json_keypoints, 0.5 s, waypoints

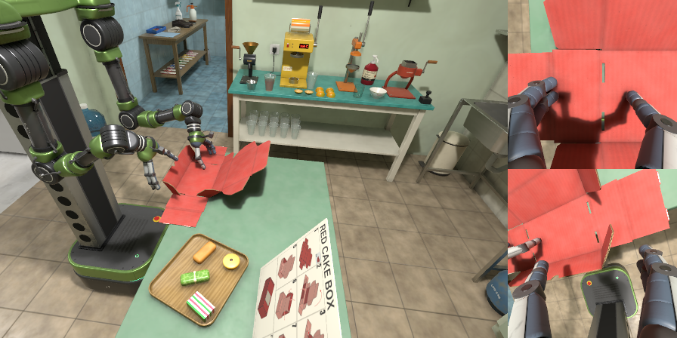R 426 -150 893, 37 13 -92, -21 -96 -21, 126, tips 0 -75 146, 12 74 147, -12 74 147. L 525 85 801, 38 -1 -93, -10 -99 -3, 100, tips 0 59 145, 12 -58 146, -12 -57 146. Base. Camera 832 -905 1534, -7 79 -61, 99 12 4
{"right": {"points": [382.1, -165.6, 1004.1, 441.0, -80.5, 909.1, 411.0, -220.1, 877.9], "thumb": [0.0, -75.3, 145.8], "index": [11.5, 74.2, 146.8], "middle": [-11.5, 73.8, 146.8]}, "left": {"points": [479.4, 86.6, 911.7, 518.4, 25.7, 798.6, 531.0, 145.3, 802.5], "thumb": [0.0, 59.5, 145.3], "index": [11.5, -58.3, 146.5], "middle": [-11.5, -57.5, 146.2]}, "base": [0.0, 0.0, 0.000]}

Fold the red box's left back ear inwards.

{"right": {"points": [404.1, -102.2, 961.2, 475.5, -28.9, 865.0, 366.3, -118.1, 826.9], "thumb": [0.0, -75.2, 145.8], "index": [11.5, 74.1, 146.9], "middle": [-11.5, 73.7, 146.9]}, "left": {"points": [479.3, 87.2, 903.2, 518.1, 26.4, 789.9, 530.5, 146.3, 794.0], "thumb": [0.0, 57.8, 145.7], "index": [11.5, -57.2, 147.1], "middle": [-11.5, -58.4, 146.6]}, "base": [0.6, 0.3, 0.001]}
